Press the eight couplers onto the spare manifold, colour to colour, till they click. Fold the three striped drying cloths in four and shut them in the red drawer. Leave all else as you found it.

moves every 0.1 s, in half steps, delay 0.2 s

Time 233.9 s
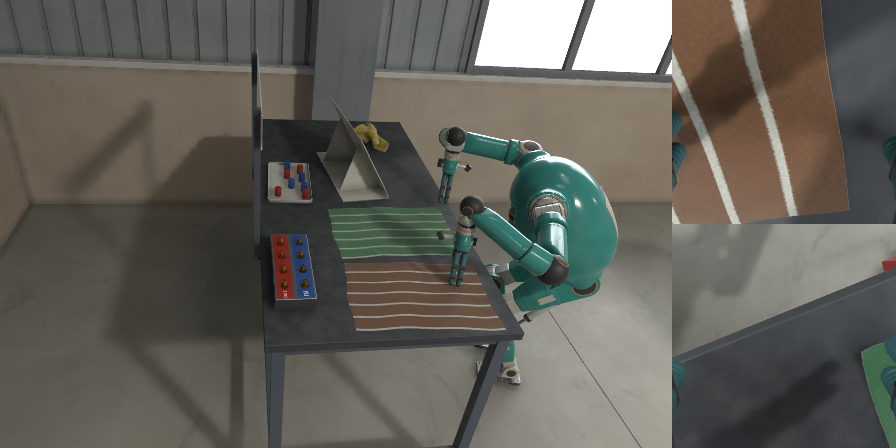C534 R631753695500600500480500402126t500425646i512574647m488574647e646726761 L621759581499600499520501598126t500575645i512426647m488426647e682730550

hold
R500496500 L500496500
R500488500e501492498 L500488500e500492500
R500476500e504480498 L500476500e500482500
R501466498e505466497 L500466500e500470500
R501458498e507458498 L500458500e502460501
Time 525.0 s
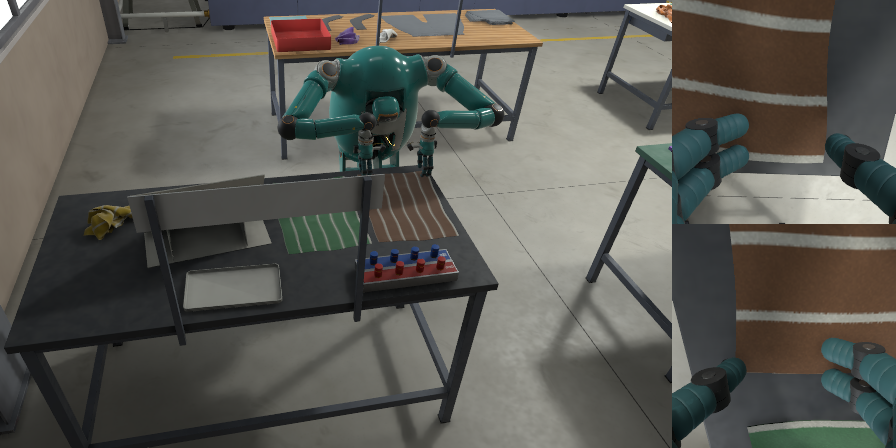C538 R534796708500600500520500402049t500466645i512532646m488533647e460743704 L598796718500600500481500598050t500535646i512467647m488467647e666745746

R502504498 L503504496
R504506499 L505508497
R504508499 L507510497
R504508499 L507508497
R502506498498500500500 L505506497
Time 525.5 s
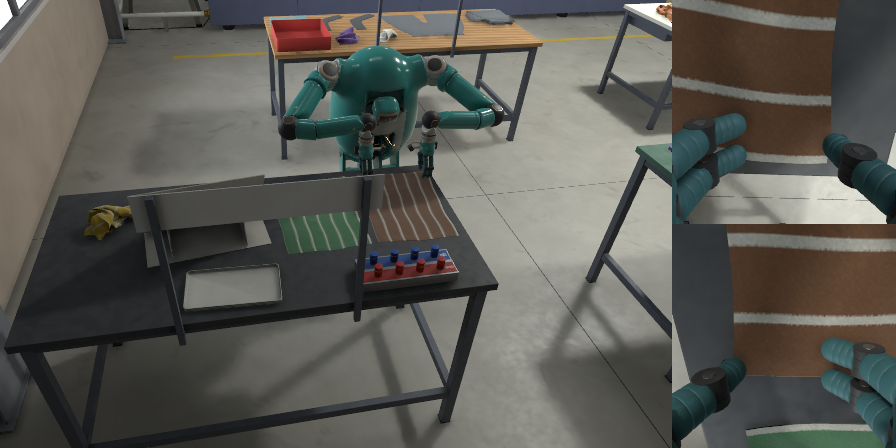C538 R535797707500600500520500402049t500466645i512532646m488533647e461744704 L598797717500600500481500598050t500535646i512467647m488467647e667746747

R502504500
hold
R500500500
hold
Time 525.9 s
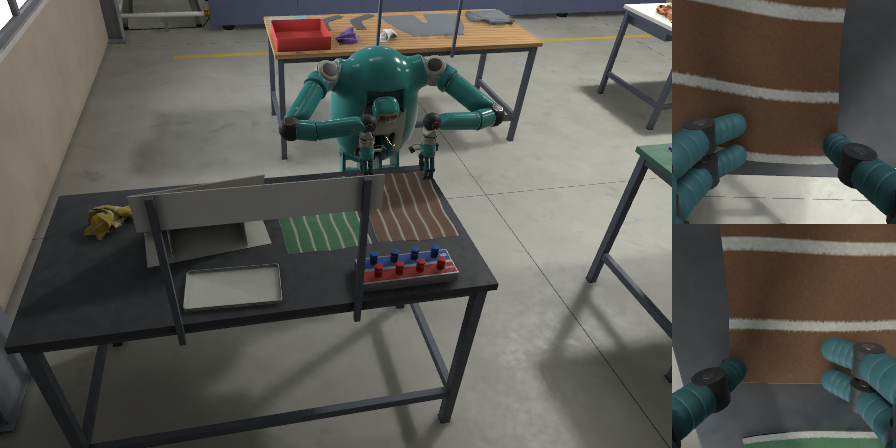C538 R535798707500600499520499402049t500466645i512532646m488533647e461745704 L599798717500600500481500598050t500535646i512467647m488467647e667746747

hold
R500502500 L500502500502500502500
R500504500 L500504500
R500506500
R500506500
R500504500 L500502500
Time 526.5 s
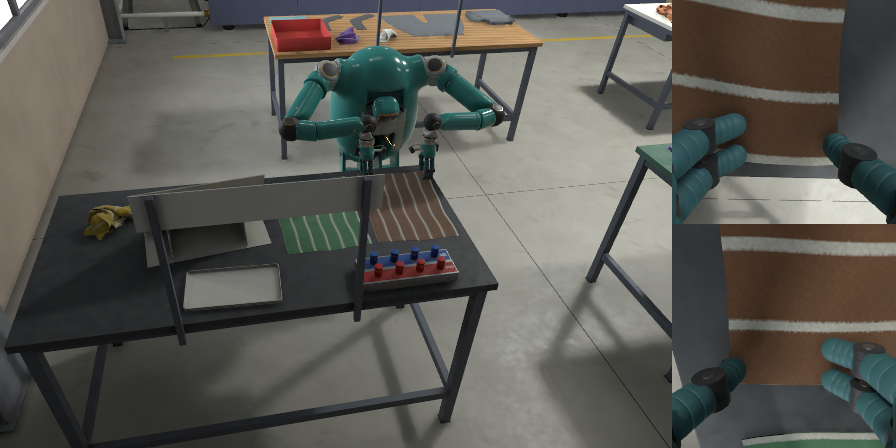C538 R535799707500600499520499402049t500466645i512532646m488533647e461745704 L599799717499600500481499598050t500535646i512467647m488467647e667746748

R500504500 L500504500
R500504500 L500506500
R500504500
R500506500 Lm500499500
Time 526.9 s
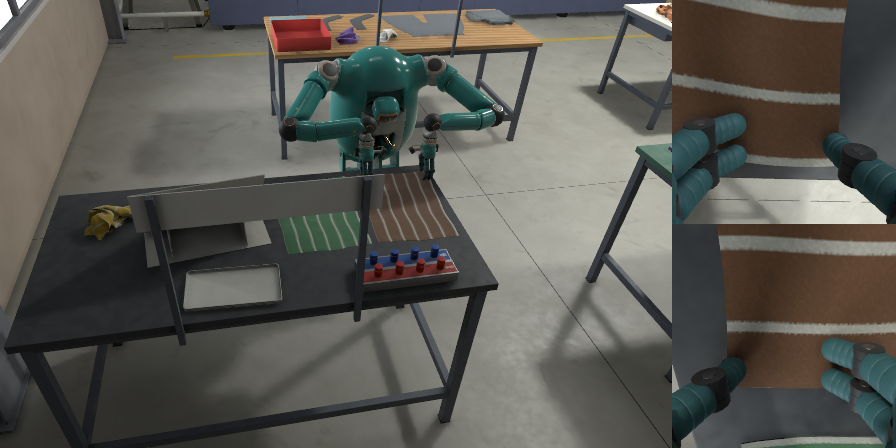C538 R535800707500600499520499402049t500466645i512532646m488533647e461745704 L599799717499600500481500598050t500535646i512467647m488467647e667746748

hold
R500504500
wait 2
R500504500502500500500t500505500i500496500m500496500 Lt500494500i500505500m500504501
hold
Rt500505500i500495500 Lt500494500i500505500m500505501
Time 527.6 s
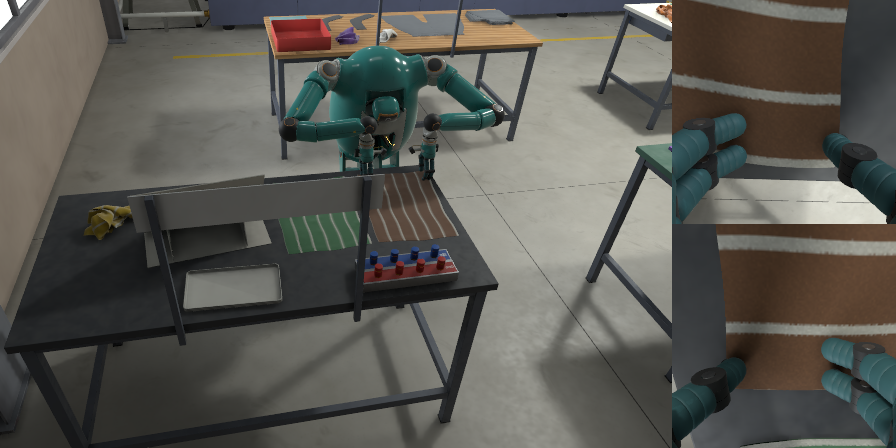C538 R535800707500600499520499402049t500467645i512532646m488533646e461746704 L599799717499600500481500598049t500534646i512468647m488468646e667746748

Rt500505500i500496500m500496500 Lt500494500i500505500m500505500
Rt500505500i500496500m500496500 Lt500494500i500505500m500505500
R500502500t500505500i500496500 Lt500494500i500505500m500505500
Rt500505500i500496500m500496500 Lt500494500i500506500m500505500
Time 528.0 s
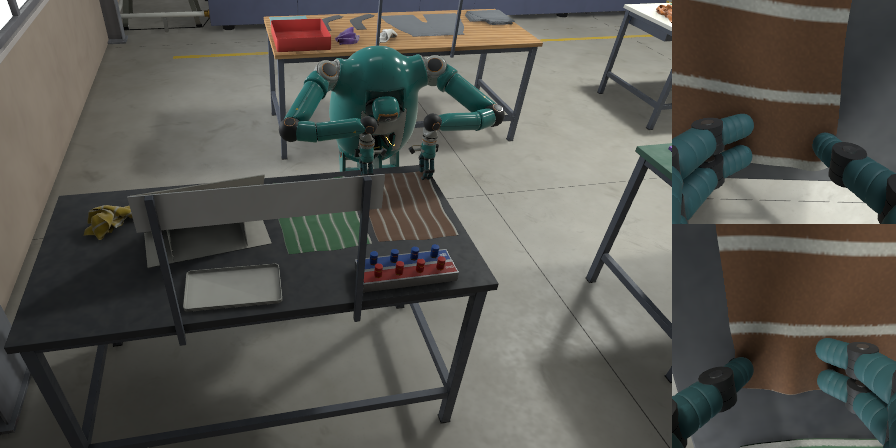C538 R536800707500600499520499402039t500472645i512528646m488529646e461746704 L599799717500600500481500598036t500526646i512473647m488472646e667746748

Rt500505500i500496501m500496501 Lt500494500i500505500m500505500
R498504500t500505500i500496501 Lt500494500i500506500m500505501
Rt500505500i500496500m500496500 Lt500494500i500506500
Rt500505500i500495500m500495500 Lt500494500i500506500m500505501
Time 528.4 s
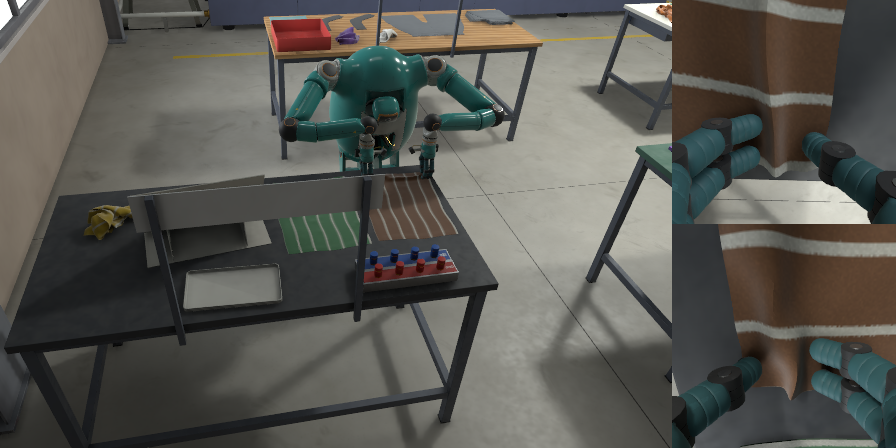C538 R536800707500600499520499402029t500478645i512524647m488525646e461745704 L599799717499600500481500598023t500519646i512479647m488478646e667746748

R500504502t500505500i500495500 Lt500494500i500506500m500505500
Rt500505500i500495500m500496500 Lt500494500i500506500m500505500
Rt500505500i500495500m500496500 Lt500494500i500506500m500505500
Rt500505500i500495500m500496500 Lt500494499i500506499m500505500
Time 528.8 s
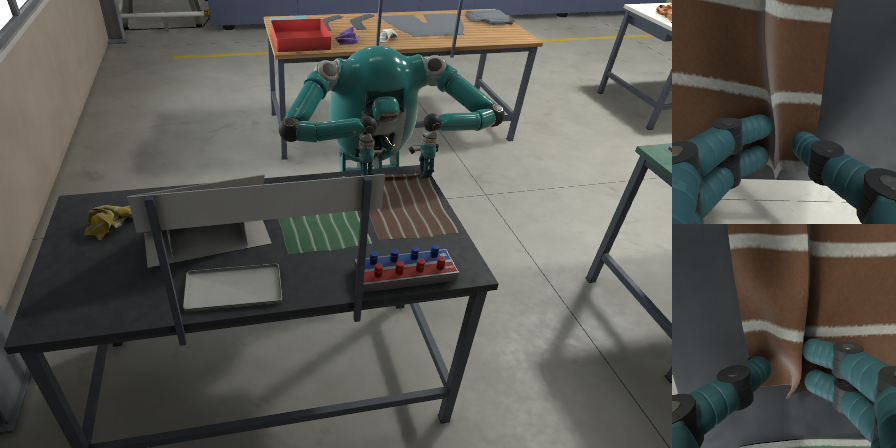C538 R536800707500600499520499402018t500484645i512519646m488520646e461746704 L599799717499600500481500598010t500512646i512485647m488484647e667746748

Rt500505500i500496500 Lt500493499i500506499m500505500
Rt500505500i500496500m500496501 Li500506500m500506500
Rt500505500i500496500 Lt500499500i500505500
Rt500505500i500496500m500496500 Lt500499499i500506499m500504499
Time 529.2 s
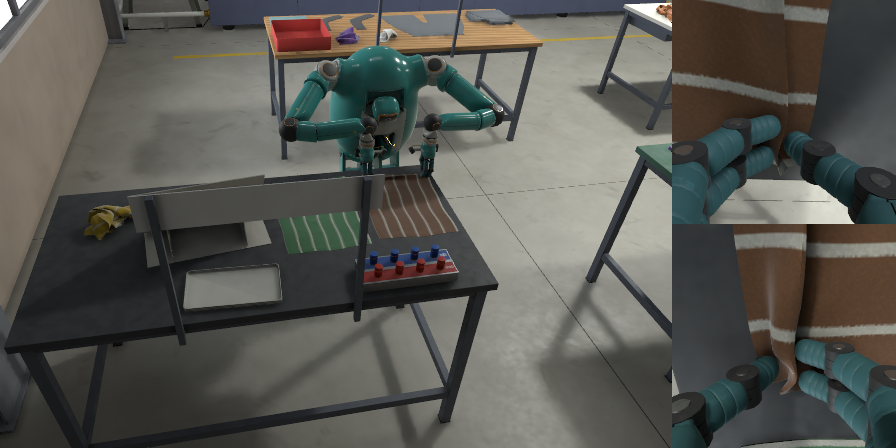C538 R536800707500600500520500402009t500489646i512514646m488516646e461746704 L599799717499600500481500598003t500508646i512490647m488486647e667746748

Rt500505500i500495500m500496500 Li500508499m500501499
R498506500t500505500i500495500m500496500
Rt500505500i500495500m500496501 Li500507499
R498506500t500502499i500494499m500495500 Lt500495498i500503498m500504499
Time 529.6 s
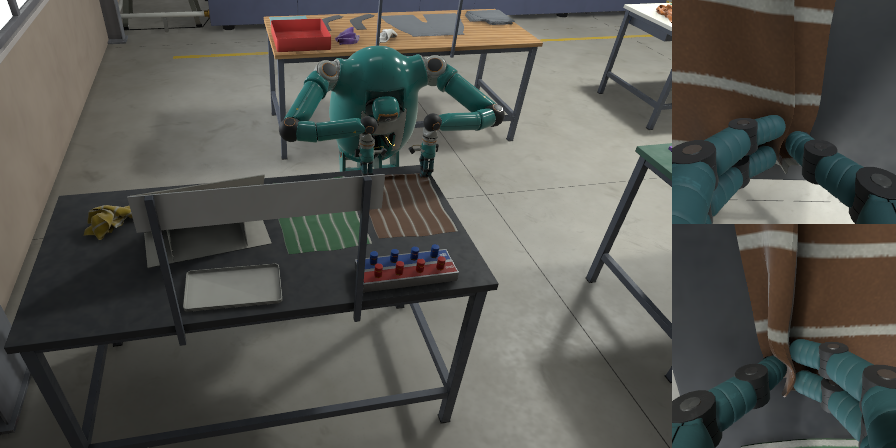C538 R536800707500600500520499402002t500493646i512511647m488513646e461745704 L599799717499600500481500598002t500510647i512494648m488488647e667746748

Ri500498499m500494500 Lt500491496i500506497m500506498
Rt500504498i500497499m500497499 Lt500489495i500507496m500508497
Rt500514494i500491496m500492496 Lt500482491i500514493m500513495
Rt500523487i500483492m500485492 Lt500473484i500521488m500519491
Rt500531480i500475487m500477488 Lt500472483i500524487m500518491
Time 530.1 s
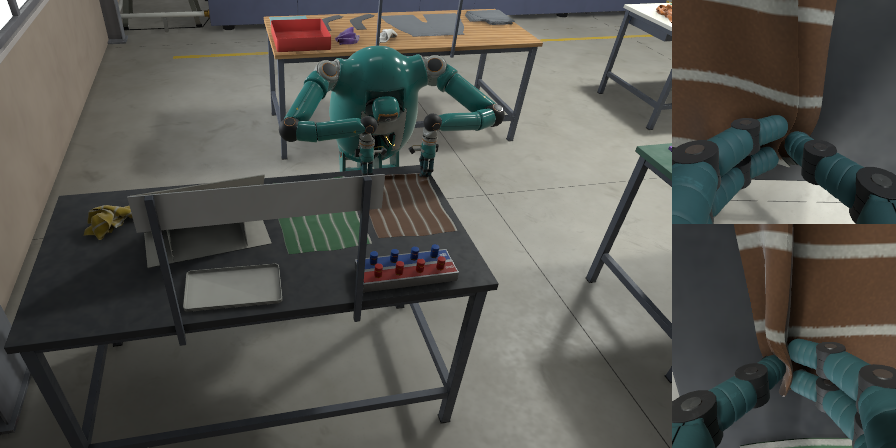C538 R536800707500600499520499402001t500493646i512511647m488511647e461745704 L599799717499600500481500598000t500508645i512494647m488492645e667746748

Ri500476488m500478489 L502504500500500498500t500473483m500517491
hold
hold
R498498500 L502500502
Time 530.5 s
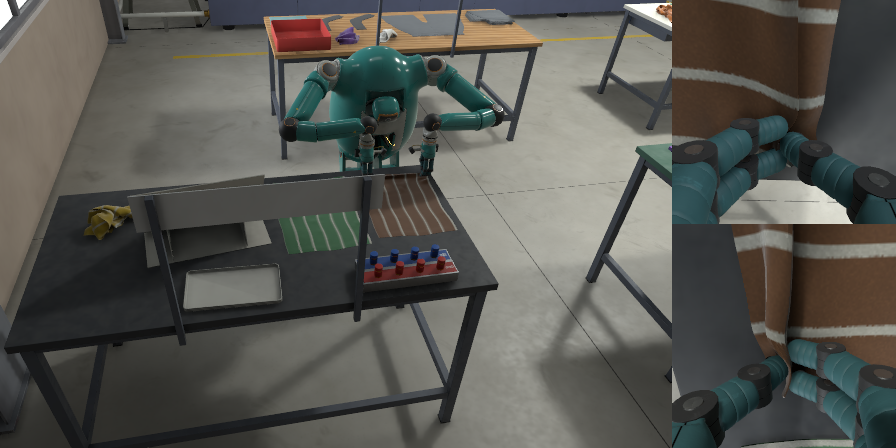C538 R536800707500600500520500402000t500495646i512510647m488510646e461746704 L599799717499600500481500598000t500506645i512494647m488495644e667746748

R498492502 L501492504
R497480504 L501484506
R497472505 L501476506
R496470507 L498472508
